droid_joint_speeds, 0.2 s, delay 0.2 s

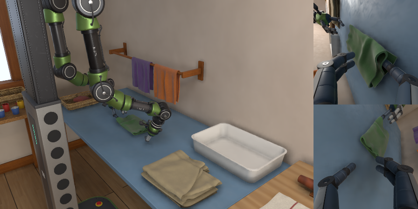R joints 15 -3 71 16 -88 -76, 387 -155 57, 17 79 -59, 59 40 70, 46, tips 0 -32 146, 12 31 146, -12 31 147. L joints 15 -5 73 16 -73 -98, 398 158 53, 13 -81 -57, -16 55 -82, 61, tips 0 46 144, 12 -33 147, -12 -33 147. Torso joints 837. Base. Camera -406 -1345 811, 54 75 -38, 80 -60 -3

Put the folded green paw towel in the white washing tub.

[-0.14, -0.17, 0.30, -0.07, -0.04, 0.64, 0.59, 0.000, 0.000, 0.000, 0.000, 0.000, 0.000, 0.000, 0.000, 0.000, -0.13, -0.18, 0.29, -0.14, -0.18, 0.88, 0.56, 0.000, -0.067, 0.009, 0.000, 0.000, 0.000, 0.000, 0.000, 0.000, 0.000, 0.000, 0.000, 0.00]
